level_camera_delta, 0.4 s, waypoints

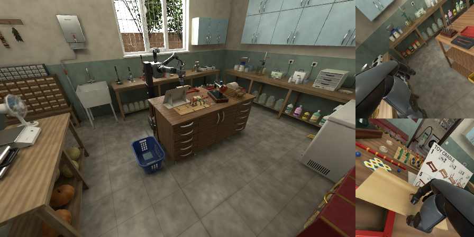R 64 738 2258, 2 100 -2, 16 -3 -99, 12, tips 17 27 123, 25 66 124, 6 45 63, -14 43 56. L 34 485 2873, 0 100 0, -89 0 -45, 96, tips 17 13 122, 29 -106 123, 6 -107 125, -18 -107 121. Base. Camera 895, -1 53 85, 100 2 0

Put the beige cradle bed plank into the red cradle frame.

R500500500500500500488t506527491i498474489m500500500r500500500 L499500500 B600502521
